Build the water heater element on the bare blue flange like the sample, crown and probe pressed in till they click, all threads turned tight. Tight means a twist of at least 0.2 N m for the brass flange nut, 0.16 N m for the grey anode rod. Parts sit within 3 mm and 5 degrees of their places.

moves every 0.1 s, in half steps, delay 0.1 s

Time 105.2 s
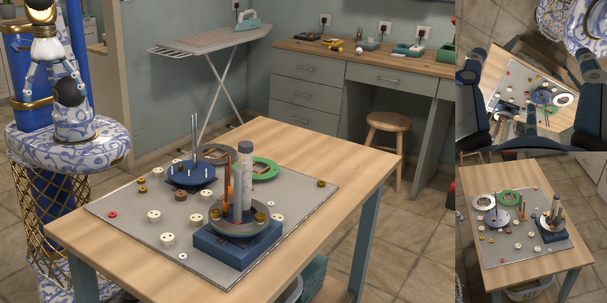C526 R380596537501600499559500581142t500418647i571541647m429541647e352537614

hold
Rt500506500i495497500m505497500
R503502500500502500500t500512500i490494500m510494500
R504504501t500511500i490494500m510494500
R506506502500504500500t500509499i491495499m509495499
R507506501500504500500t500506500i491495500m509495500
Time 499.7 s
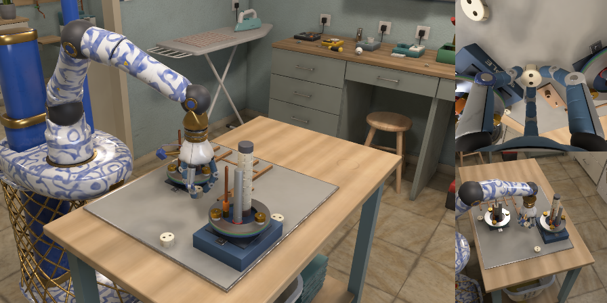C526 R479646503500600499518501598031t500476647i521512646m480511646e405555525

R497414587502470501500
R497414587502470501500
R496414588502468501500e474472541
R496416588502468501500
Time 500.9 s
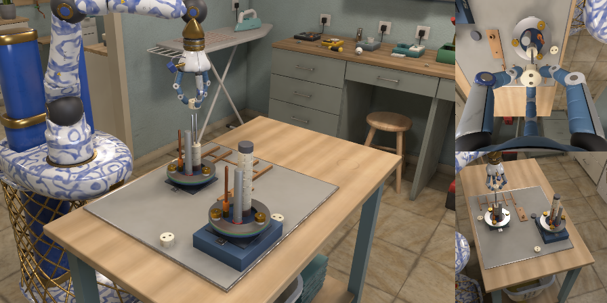C526 R475606550500600500463500593031t500476647i521512646m480511646e394541549

hold
R497518500500498500500
R496534502
R497534500
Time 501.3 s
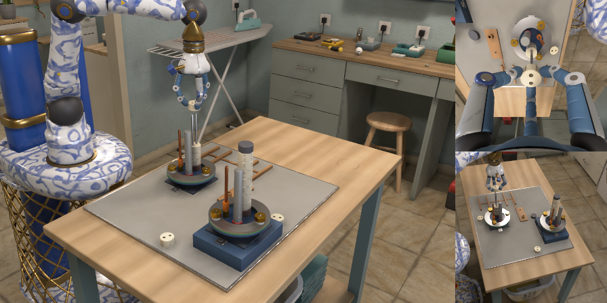C526 R475610551500600500462500593031t500476647i521512646m480511646e394541549

R498526499
hold
R500502500
hold
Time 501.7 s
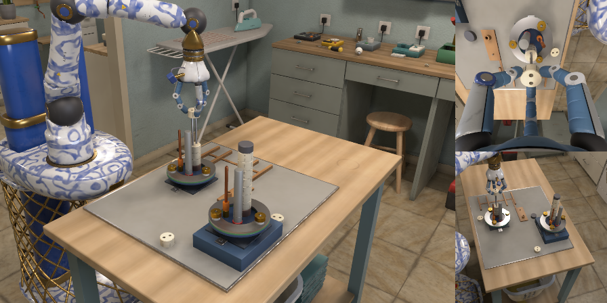C526 R475614551500600500462500593031t500476647i521512646m480511646e394541549

hold
R500522500
R500546500
R500562500t500506498i494496498m507496497
R500564500
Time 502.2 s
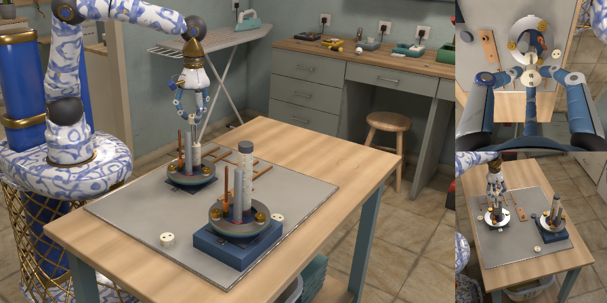C526 R475622551500600500463500593031t500476647i521512646m480511646e395542547

R500564500500498500500
R498558499
R498544499
R499528502
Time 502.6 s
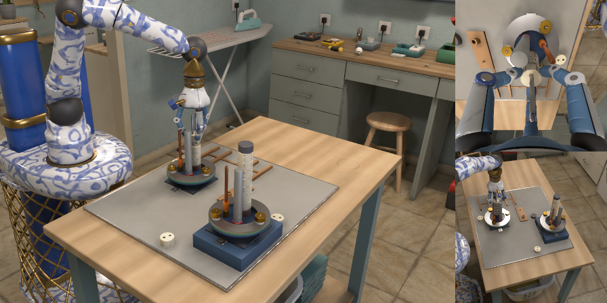C526 R475635550500600500462500592031t500476647i521512647m481512646e399544544

R499514502
hold
hold
Rt500504499i495497498m505497498
R500496500t500501499i498499499m502499499
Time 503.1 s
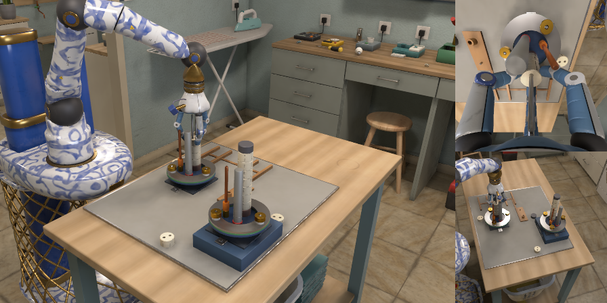C526 R475637551500600500462500592031t500476647i521512647m481512646e399544543

Rt500499500i501500500m499500500
R501492498t500499500i501501500m499501500
R503474497500502500500t500498500i502501500m498501500
R502452491500506500500t500498500i502501500m498501500
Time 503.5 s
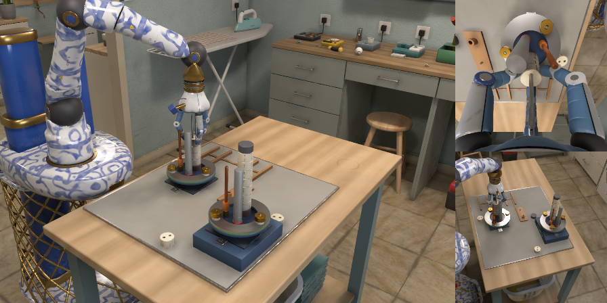C526 R475635550500600500462500593034t500475647i523513647m479513647e398544544

R503438471500516500500t500495500i504503500m494503500
R504438446500524500500
R496462415500524500500
R486492399500522500500
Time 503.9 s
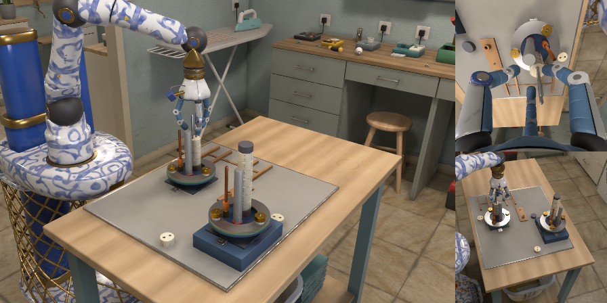C526 R475623542500600500474500597044t500470647i526515647m474515647e395543544

R481524392500518500500
R481548392499516502500
R480560397499514502500
R480562397500514500500
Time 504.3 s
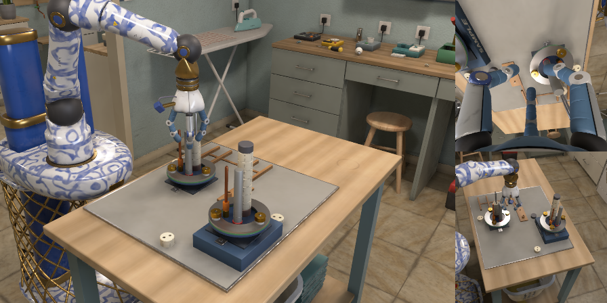C526 R471629518500600500488500599046t500469647i527516647m473516647e395546535

R482564398500516500500
R482566398497516500500
R480566399497516500500e504538440
R480566399498514499500
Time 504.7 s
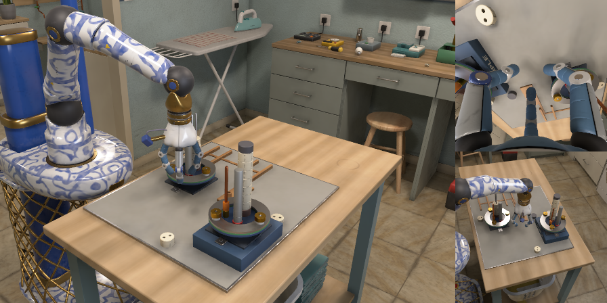C526 R467643496499600501499499600046t500469647i527516647m473516647e397554522

R482566401498514499500
R484562405498514499500
R486552420498512499500
R489538441497510500500
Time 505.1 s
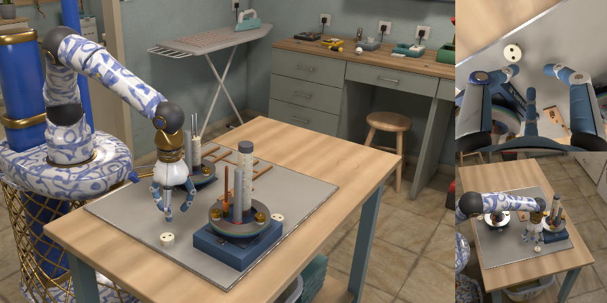C526 R464656477499600501509499600046t500469647i527516647m473516647e398562513

R495520469
hold
R500498500498500499500
R502498501
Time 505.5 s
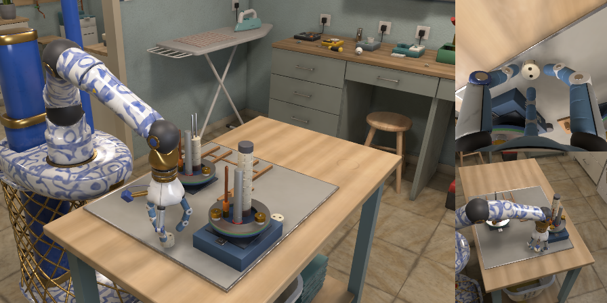C526 R462661469499600500513500599046t500469647i527516647m473516647e399566509

hold
hold
R500514500
R501526498
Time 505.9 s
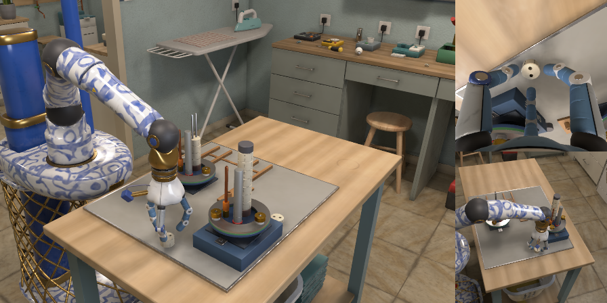C526 R462662469500600500514500599046t500469647i527516647m473516647e399567508

R501528498
R500520500
R499510502
hold
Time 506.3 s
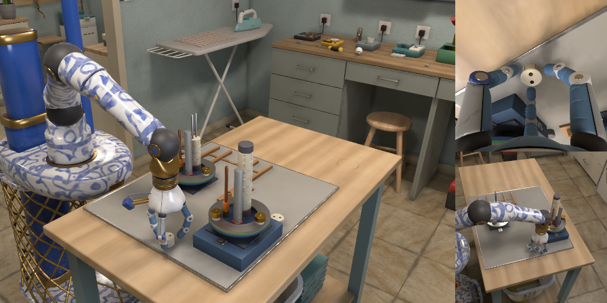C526 R462667469500600500513500599046t500469647i527516647m473516647e400568507

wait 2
Rt500505500i495497500m505497500
hold
Rt500505500i495497500
Rt500505500i495497500m505497500
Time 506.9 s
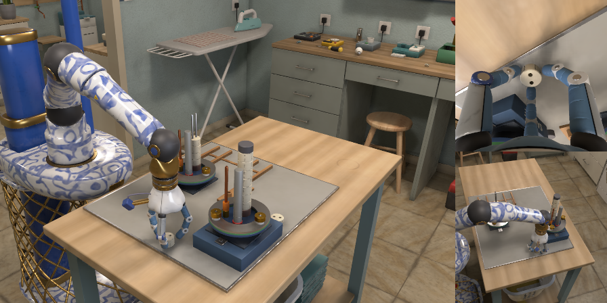C526 R462667469500600500514500599037t500474647i523513647m477513647e400568507

R500500500t500503499i496498499m503498499
Rt500505498i493496497m507496497
Rt500506497i492495496m507496496
hold
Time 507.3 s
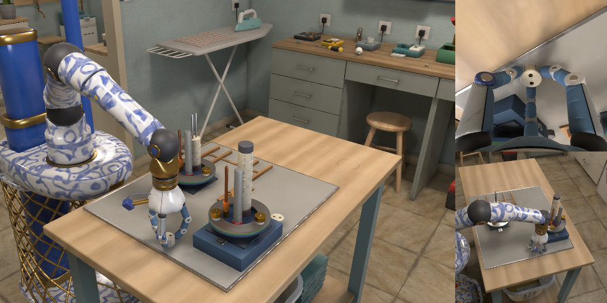C526 R462667469500600500514500599032t500476647i521513647m479512646e400568507

Rm506497498
Rm506497498
Ri494495497
R500486500t500504499i495496498m506497498
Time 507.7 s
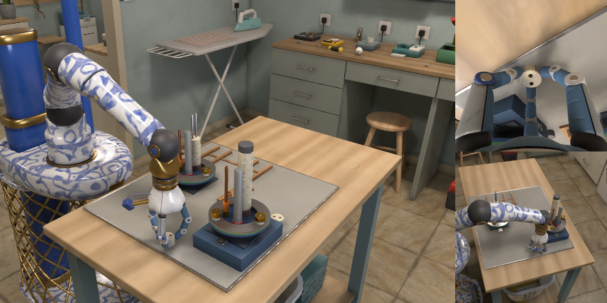C526 R462667469500600500514500599031t500476646i520512646m480512646e400568507

R500462500m505498498
R501444517i496496498
R508440546500494500500i496497498m504498499
R513438574500488500500i495496498
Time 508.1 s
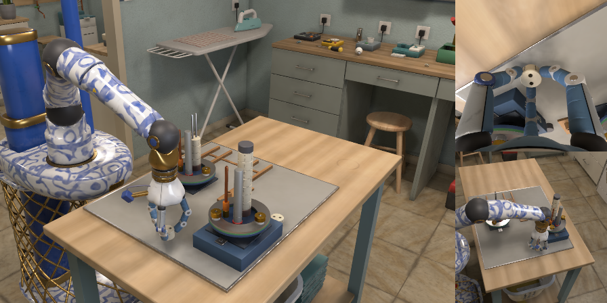C526 R463658471500600500513500599032t500476646i521512646m480512646e399563512

R515434591500486500500t500505498i494496497m505497498
R515428599502486501500
R516426602503486500500
R517428601503486500500
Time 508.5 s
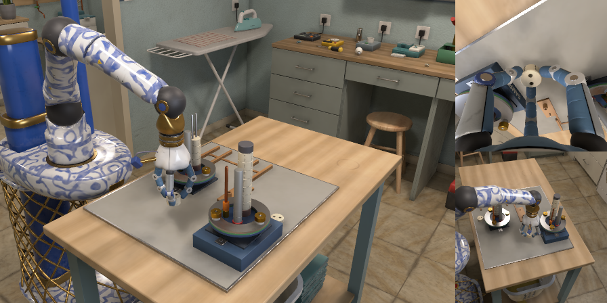C526 R466644491500600499503501600032t500476646i521512646m480512646e396552525

R516428602502486501500
R517430601502486501500
R517428604502486501500
R517430604502484501500
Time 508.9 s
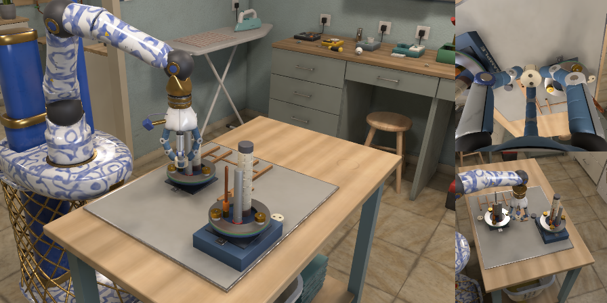C526 R469628513500600499492501600032t500476646i521512646m480512646e394544538

R517432604502484501500
R516434602503486500500
R517438604501486498500
R515448597500488500500
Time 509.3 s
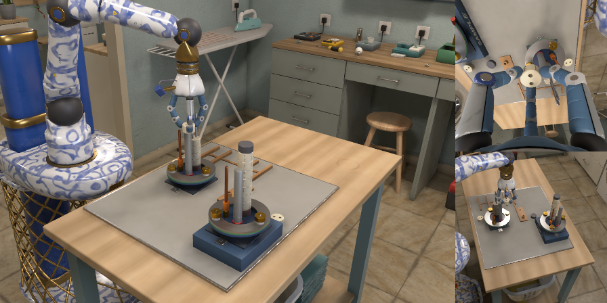C526 R473614536500600500481500598032t500476646i521512646m480512646e393541547

R512462578502490501500
R508478549
R503490521
hold
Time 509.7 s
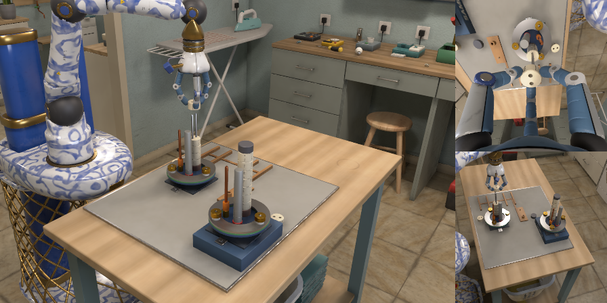C526 R475606550500600500475500597032t500476646i521512646m480512646e394541550

hold
hold
R498518499500496500500
R496534499500492500500
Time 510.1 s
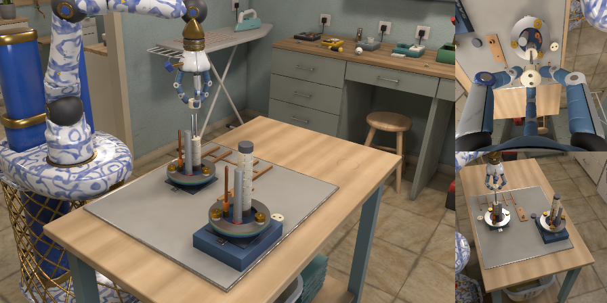C526 R475608551500600500474500597032t500476646i521512646m480512646e394541550

R496534499
R498526499
R498514499t500504498i496496498m504498498
Rt500503499i497497499m503498499
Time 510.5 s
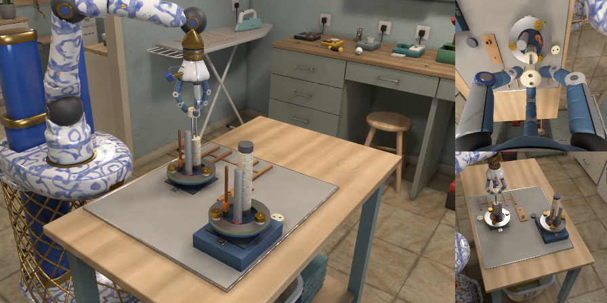C526 R475614550500600500472500596032t500476646i521512646m480512646e394541550

hold
hold
R501524498
R501550498
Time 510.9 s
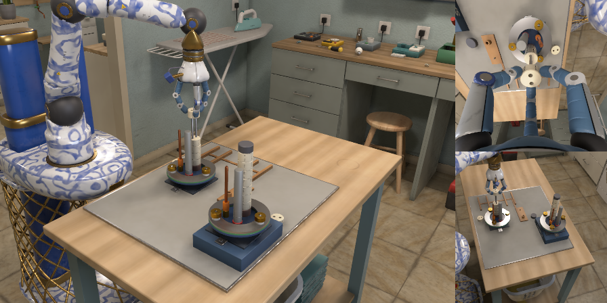C526 R474616550500600500472500596032t500475646i521512646m479512646e394541549

R501564498500498500500
R500564500t500504498i495496498m504498498e511508481
R500552500t500505498m505497498e510508482
R500534500i494495498e506504490
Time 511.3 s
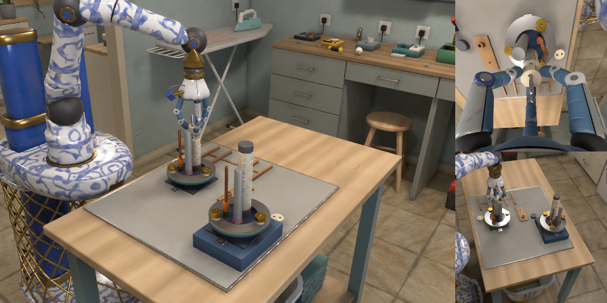C526 R475629550500600500471500596032t500476646i521512646m480512646e397543545

R500516500t500504499i495496498m504497499
Rt500503499i496497498m503498499
hold
hold
R500498500t500502499i497497499m502498499
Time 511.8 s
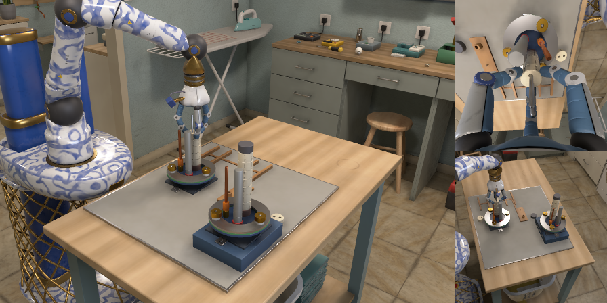C526 R475631550500600500471500596032t500476646i521512646m480512646e398543545

R500496500t500501500i499499500m501499500
Rt500499500i501500500m499500500
R500492500t500499500i501501500m499501500
R500472500500502500500t500498500i502501500m498501500
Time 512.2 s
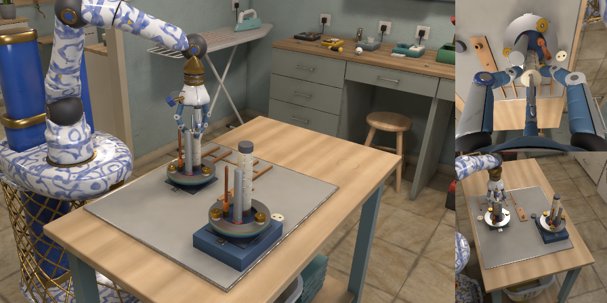C526 R475631550500600500471500596034t500475646i522513647m479512647e397543545

R499448502500508500500t500497500i502501500m498501500
R496430505500532500500t500496500i504502500m496503500
R494424508500560500500t500496500m496502500
R487446518500578500500
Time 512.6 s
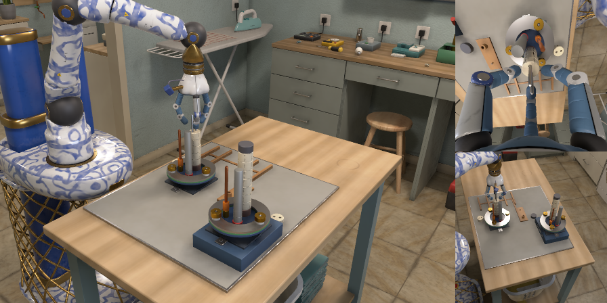C526 R474619551500600500488500599041t500471646i525514647m476514646e394540550

R480476530500586500500i501501500m498501500
R472510539500590500500
R466534547500590500500
R466550547500588500500
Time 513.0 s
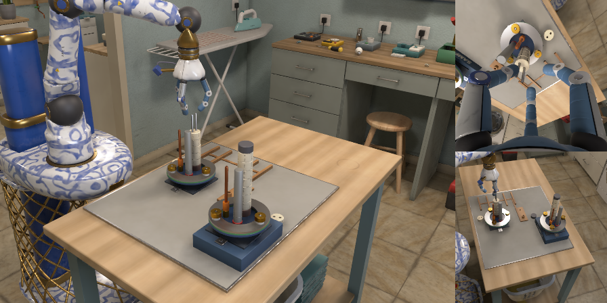C526 R469616558501600500551500586045t500469646i527515647m473515647e388538559

R467558543500588500500
R472562534500588500500
R478564526500588500500
R483570517500588500500
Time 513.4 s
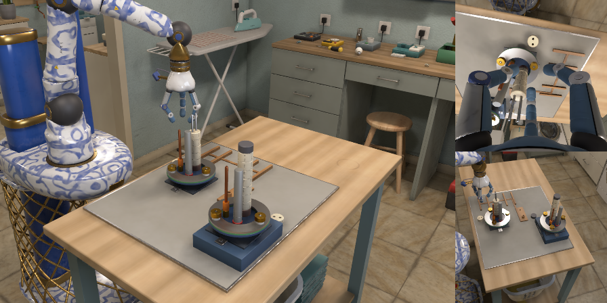C526 R463629567500600500593500536045t500469646i527515647m473515647e387537562

R488572511500590500500
R491574508501590498500
R492574506500590497500
R492574506498588499500
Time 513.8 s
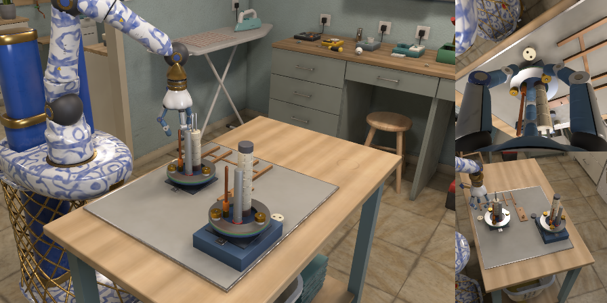C526 R460645569500600500595500470045t500469646i527515647m473515647e393539559

R491572508500586500500
R493558505501572498500
R495542503500554497500
R497522503498530499500
